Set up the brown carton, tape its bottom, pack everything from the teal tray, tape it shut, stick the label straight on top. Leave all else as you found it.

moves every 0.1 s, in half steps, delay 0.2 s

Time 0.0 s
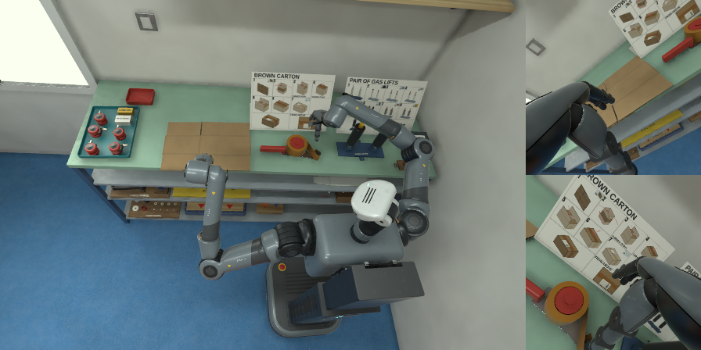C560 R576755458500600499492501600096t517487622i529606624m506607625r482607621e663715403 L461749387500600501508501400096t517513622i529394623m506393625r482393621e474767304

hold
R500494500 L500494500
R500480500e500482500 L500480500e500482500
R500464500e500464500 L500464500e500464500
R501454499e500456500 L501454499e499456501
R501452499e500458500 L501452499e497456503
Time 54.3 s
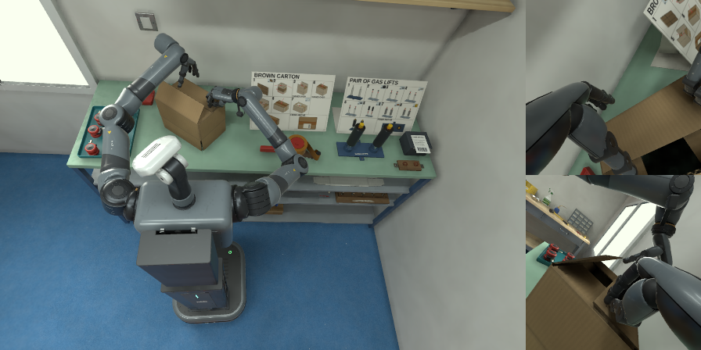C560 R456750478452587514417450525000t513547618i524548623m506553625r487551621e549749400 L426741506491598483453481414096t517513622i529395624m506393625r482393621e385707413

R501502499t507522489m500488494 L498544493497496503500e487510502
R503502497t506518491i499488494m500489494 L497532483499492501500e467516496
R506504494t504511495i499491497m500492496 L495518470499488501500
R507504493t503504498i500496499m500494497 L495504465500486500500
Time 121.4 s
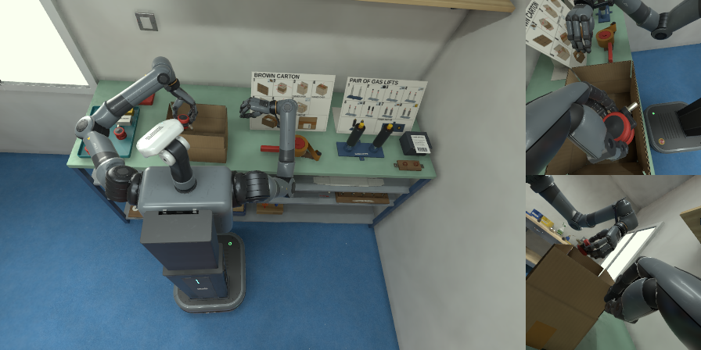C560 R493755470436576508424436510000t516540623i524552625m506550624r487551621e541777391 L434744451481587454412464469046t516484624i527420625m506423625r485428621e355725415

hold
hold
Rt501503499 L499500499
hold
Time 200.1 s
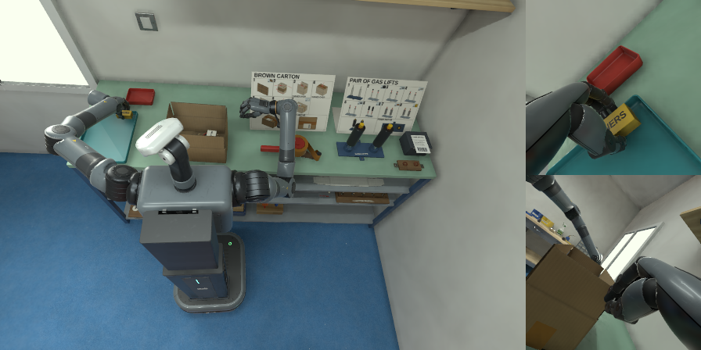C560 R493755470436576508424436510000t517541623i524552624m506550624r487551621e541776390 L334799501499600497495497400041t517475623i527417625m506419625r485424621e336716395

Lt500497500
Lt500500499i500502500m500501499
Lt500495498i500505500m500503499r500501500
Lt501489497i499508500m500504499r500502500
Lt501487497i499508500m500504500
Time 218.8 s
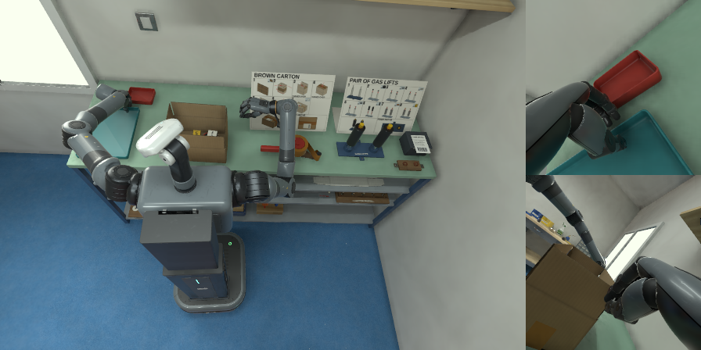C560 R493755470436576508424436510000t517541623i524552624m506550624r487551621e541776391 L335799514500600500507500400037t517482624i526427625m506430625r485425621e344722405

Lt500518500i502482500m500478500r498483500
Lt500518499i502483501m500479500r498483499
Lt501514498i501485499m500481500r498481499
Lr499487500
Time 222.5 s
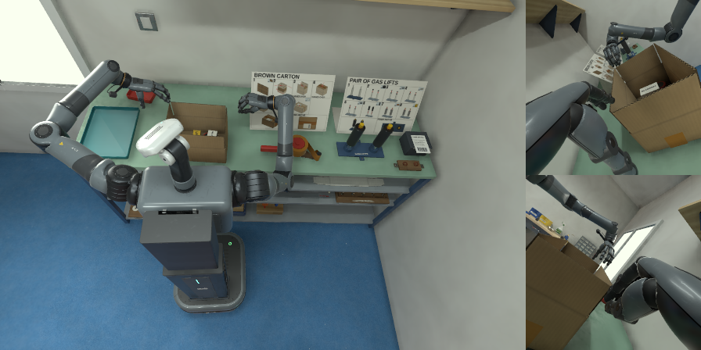C560 R491755477436576508424436510000t517541623i524552624m506550624r487551621e540774397 L394747476528596499405527482096t517513622i529394624m506393625r482393621e334707391

L541486473503534494500
L542486474504534493500e516502527
L542488474504534493500e516502524
L536488477503532494500e517504525
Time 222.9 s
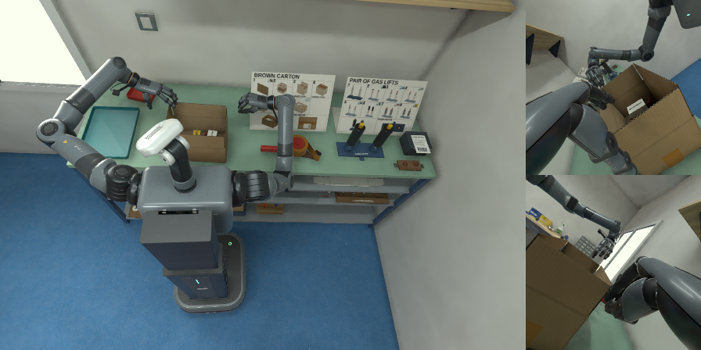C560 R491755477436576508424436510000t517541623i524552624m506550624r487551621e540774397 L405744469531595494406532512096t517513622i529394624m506393625r482393621e337709396

L529492481501526496500
L520494488501516499500
L508498494
hold
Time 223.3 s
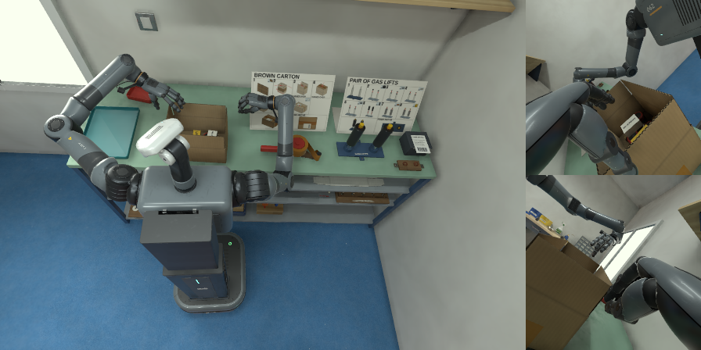C560 R491756477436576508424436510000t517541623i524552624m506550624r487551621e540774396 L411742465532594490410534528096t517513622i529394624m506393625r482393621e340709401

hold
hold
hold
hold
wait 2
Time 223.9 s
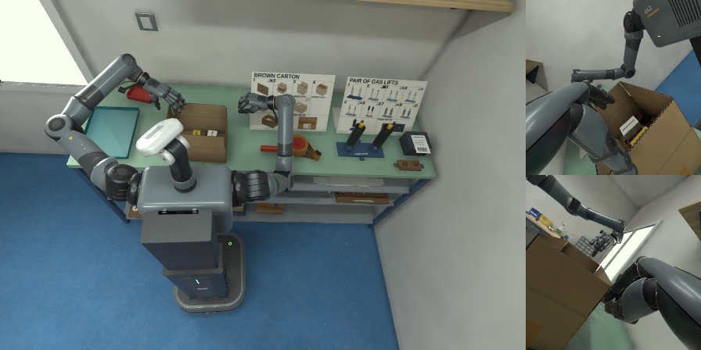C560 R491755477436576508424436510000t517541623i524552624m506550624r487551621e540774396 L411742465532594490410534527096t517513622i529394624m506393625r482393621e340709401

B495500500
B483500500
L500498494 B471500500
B465500500
B470500500
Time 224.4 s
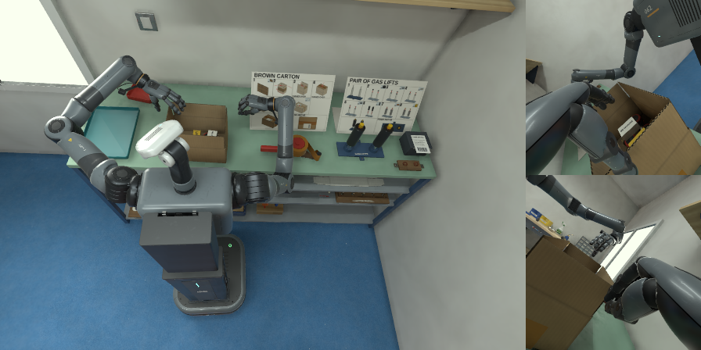C560 R491756472436577507424436510000t517541623i524552624m506550624r487551621e540774390 L411743460532594490410534527096t517513622i529394624m506393625r482393621e340709394

B485500500
hold
hold
hold
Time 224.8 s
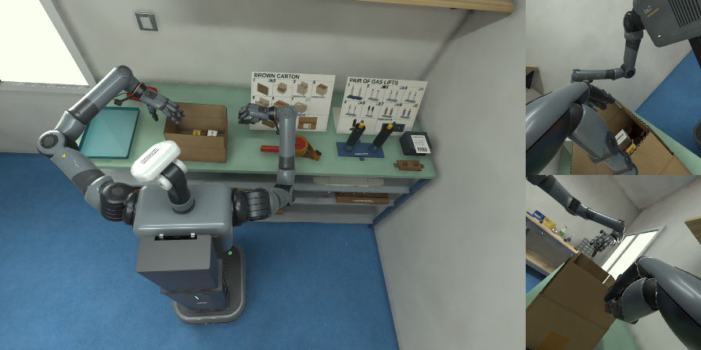C560 R492755462436576508424436509000t517541623i524552624m506550624r487551621e541774381 L411742449532594491410533527096t517513622i529394624m506393625r482393621e341709385

hold
L501494490
hold
hold
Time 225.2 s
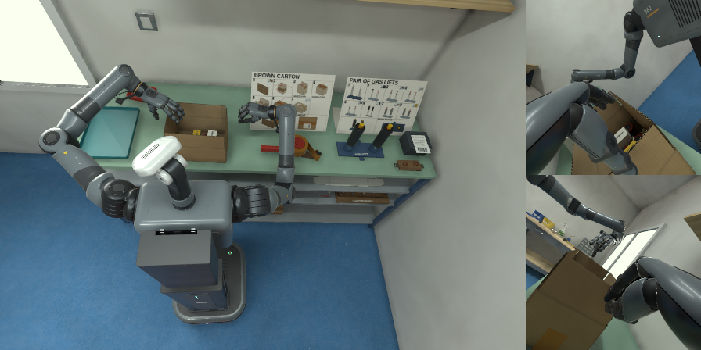C560 R492755462436576508424436509000t517541623i524552624m506550624r487551621e541774382 L412742450532594491410533527096t517513622i529394624m506393625r482393621e341709386

hold
hold
R482502499 L508508497
R462508502 L518520501
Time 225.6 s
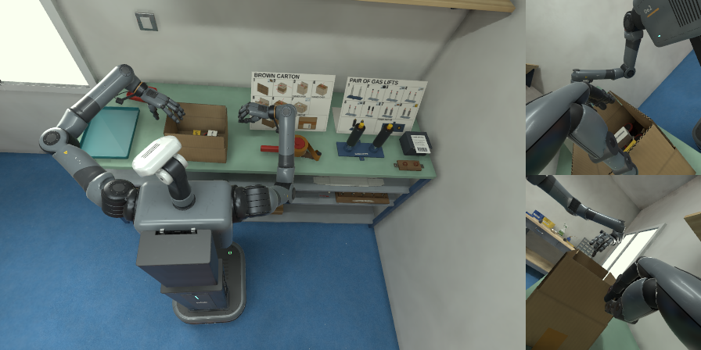C560 R492756463436576508424436510000t517541623i524552624m506550624r487551621e541774382 L411743451532594490410534527096t517513622i529394624m506393625r482393621e341709386

R449512506 L524528507
R444512506 L527530507
R446512504 L534526502
R453510502 L538516498501500499500
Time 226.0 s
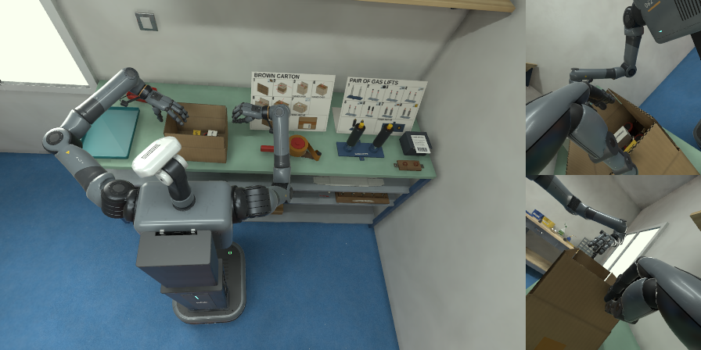C560 R481758464436577507424436510000t517541623i524552624m506550624r487551621e537775383 L416748452532594490410534527096t517513622i529394624m506393625r482393621e343712388

R463506500 L538508498
R472506500i500497499 L534506500t499498501
R480504500i500498500 L520506500
Lt499494502
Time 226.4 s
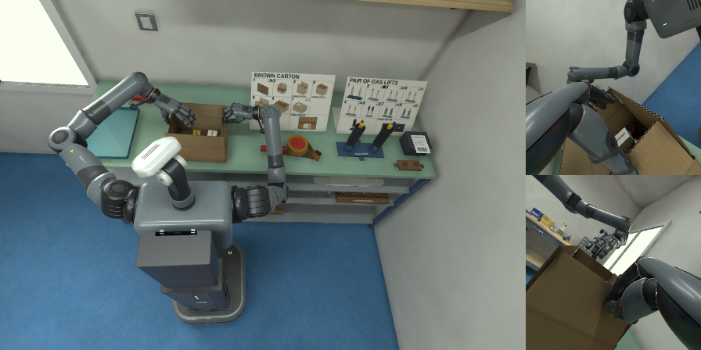C560 R473759464436576508424436510000t516540623i524550624m506550624r487551621e534776383 L424751452532594491410533527096t518517620i529394624m506393625r482393621e345714391

Lt499493503
Lt499492503
R496504501501500499500t501504499i500501500 L504502501t499492503
R483512500500500497500t500503499 L520512500t499492503e507498507
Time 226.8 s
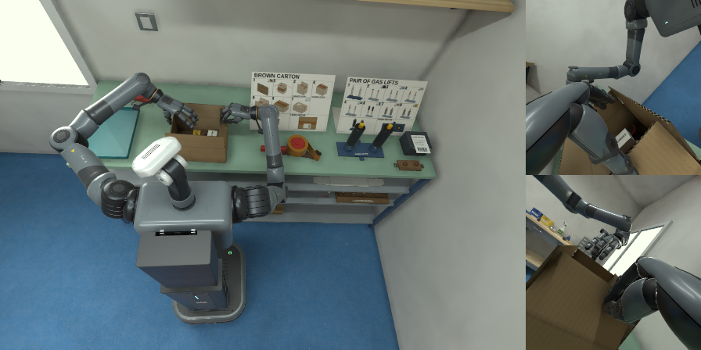C560 R472759464436577508424436509000t516539623i524549624m506550624r487551621e533777383 L425751452532594491410533527096t517516621i529394624m506393625r482393621e345714391

R469520500500500494500 L534524500t499492503
R460530503498500490500 L541540498500502503500
R456538505498500487500 L544554498503502508500t500493502
R463538506498500487500 L540560497504500516500
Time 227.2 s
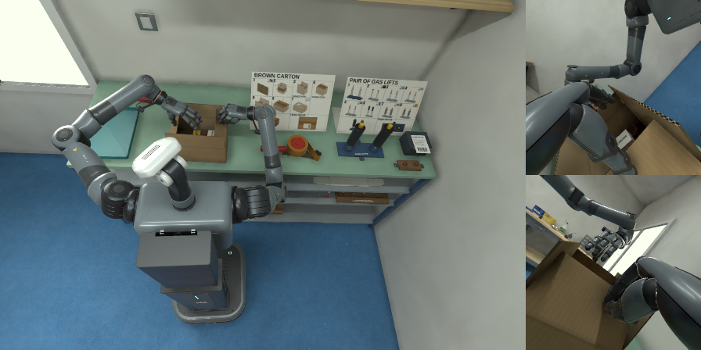C560 R466764464440580507421440510000t516539623i524550624m506550624r487551621e532777384 L432757452530595491409531528096t515511622i529394624m506393625r482393621e347715394

R473534505498500490500 L531560497506500523500
R483530503498502493500t502514495i499492497m500497498 L523558497509500528500e523486520
R489524503500502494500t504526488i499485493m500493496 L518554496510500530500t502497501
R493506502500508497500t505531484i499481491m500491495 L513542496510500524500
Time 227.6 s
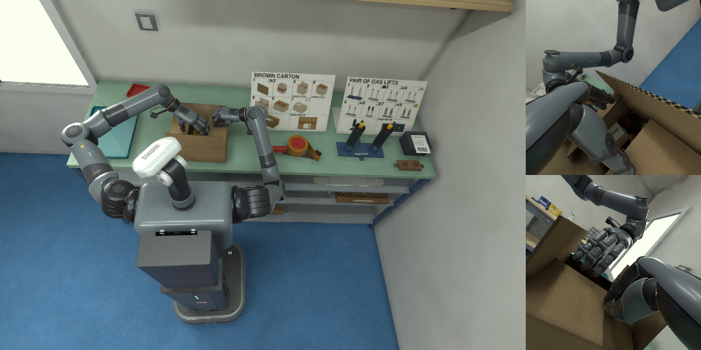C560 R461770465446584507417446510000t516542622i524551624m506550624r487551621e530777385 L438769452511599497405511529096t515511622i529394624m506393625r482393621e353714398

R496482504500516500500 L508534497506500517500t502497501m500501500
R499454504501524501500 L504520499t502497501
R500436506501532504500 L501510499500500503500
R500428506501536504500t504521489i499486493m500494496 Lt502497501
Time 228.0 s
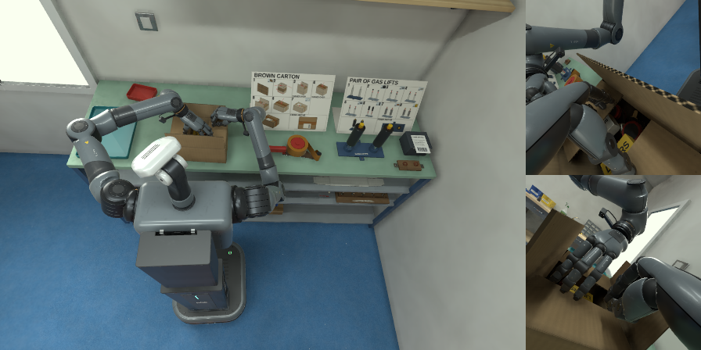C560 R460764466448584515419446522000t515545622i524551624m506550624r487551621e531778383 L439774451500600500404500530096t517512622i529394624m506393624r482393621e355713400

R499428504501534504500t503513494i499490496m500496498
R499430507501534504500t502506497i500495498m500499499e487502504
R497436511501534504500t501498500i500499500m500501501e482502510
R498458528503534503500t500497500i500500499e479500513
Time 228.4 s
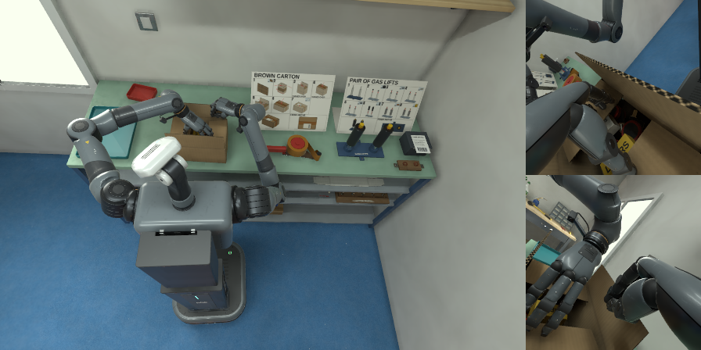C560 R460750468451583527428444540000t516544622i524551625m506550624r487551621e530778383 L439774451500600501405500530096t517513622i529394624m506393624r482393621e356713400

R499482547503534503500i500500499
R499498558501534501500i500499500
R501504562501534501500i500500501
R502508558501532501500i500499500
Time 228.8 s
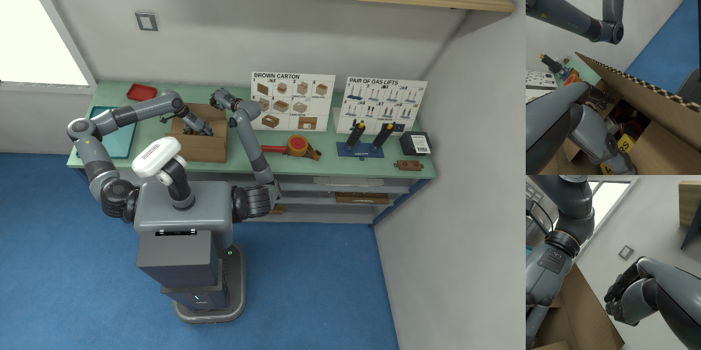C560 R460744479459581542444442559000t515540622i524552625m506551625r487551621e525778386 L439774451500600501405500530096t517512622i529394624m506393624r482393621e356713400

R501508548503526500500
R499504530501516499500t501501500m500499500
hold
R501504501t501502500i500499500
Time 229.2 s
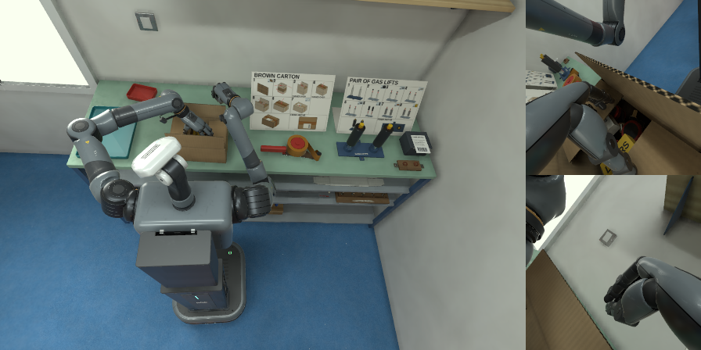C560 R460745488467581548454441567000t516540622i524552625m506551625r487551621e519778389 L439774451500600501405500530096t517512622i529394624m506393624r482393621e356713400

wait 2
Ri500498499m500499499
hold
Lt501496501m500499501
Rt501502500
hold
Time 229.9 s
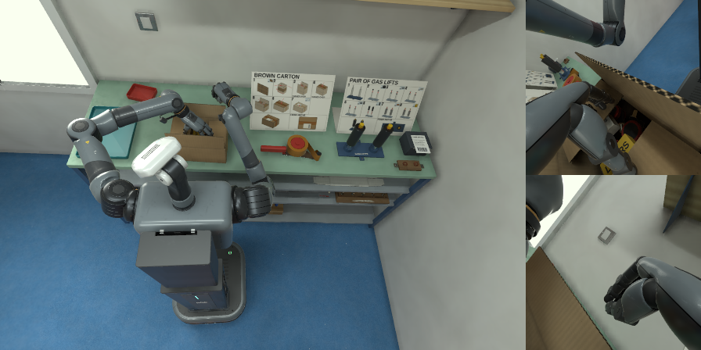C560 R460745488467581548454441566000t516540622i524552625m506551624r487551621e519778388 L439774451500600501405500530096t517512622i529394624m506393625r482393621e356713400

Ri500498500 Lt501496500
hold
Ri500497499 Lm500500499
hold
hold
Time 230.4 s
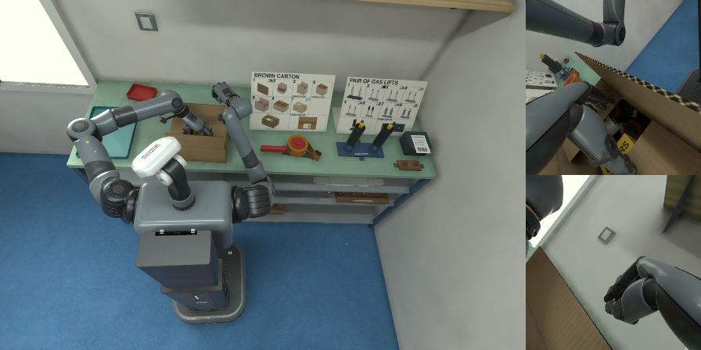C560 R460745488467581548454441566000t516541623i524552625m506551625r487551621e519778388 L439774451500600501404500530096t518510622i529394624m506393625r482393621e356713400

Rt501503499
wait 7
R503514500 L501504499
R503526497t500502499 L503506497
R503528489500498500500 L503506497500498500500m500499501
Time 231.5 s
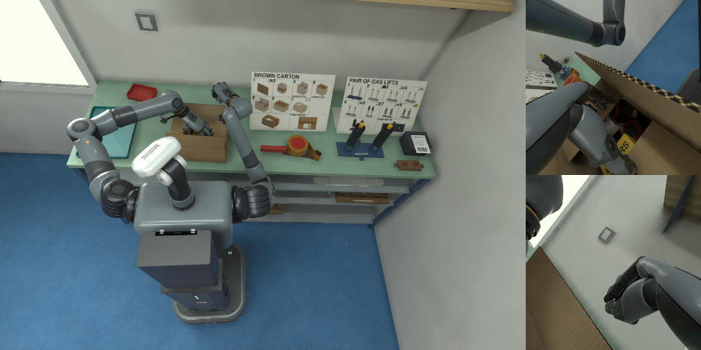C560 R461748488467581548454441566000t516541623i524552625m506551625r487551621e519778388 L439774451500600501404500530096t518510622i529394624m506393624r482393621e356713400

R501524479
R501518473
R500512466t501502500
R500518463t502512496i499491497m500495498 L500508500m500497500
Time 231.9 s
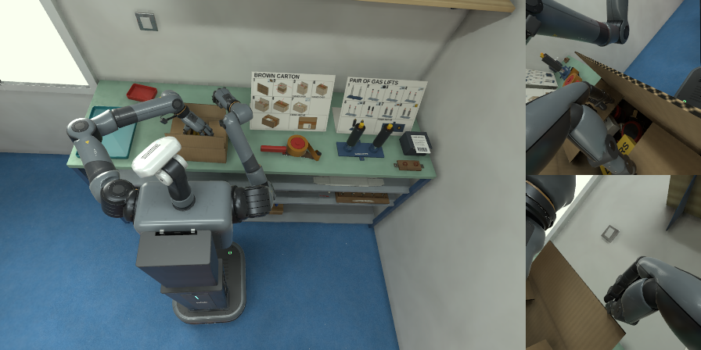C560 R461751484466581548453441566000t516542622i524552625m506551625r487551621e520781383 L439775451500600501404500529096t517509622i529394624m506394625r482393621e355713400

R498524462t504523489i499484493m500491496 L500510500m500497499
R497532460497494500500t505528485i498480490m500489494 L500510500
R498540462497490500500t505525485m500489494 L500510500
R498544467496486499500i499482491m500489494
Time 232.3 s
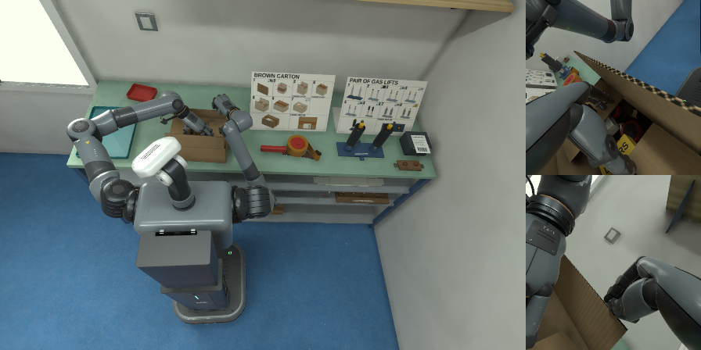C560 R461755474465581548452441564000t514548620i524551625m506553625r487551621e522785375 L439775451500600501404500529096t518509622i529394624m506393625r482393621e356713400

R498540473497486497500t504516491i499487494m500491496 L500508500
R500528486t503509495i499491496m500493497
R500518500497498500500t502501498i500496498m500496498
Rt500494501i500500501m500499500
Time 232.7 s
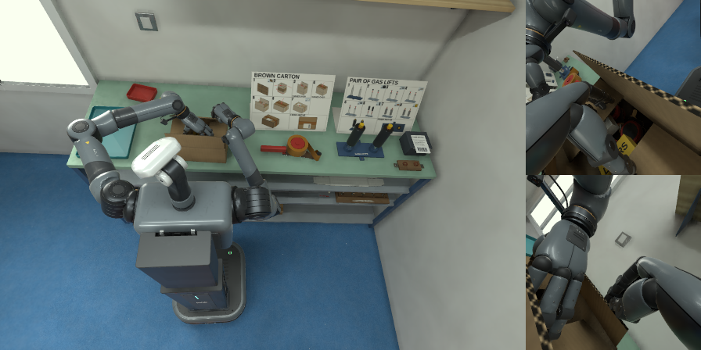C560 R460760468462581544446442561000t515547620i524551625m506553625r487551621e526786369 L439776451500600501404500529096t517509622i529394624m506393625r482393621e356713400

Rt500494501i500501501
Rt499494501
hold
hold
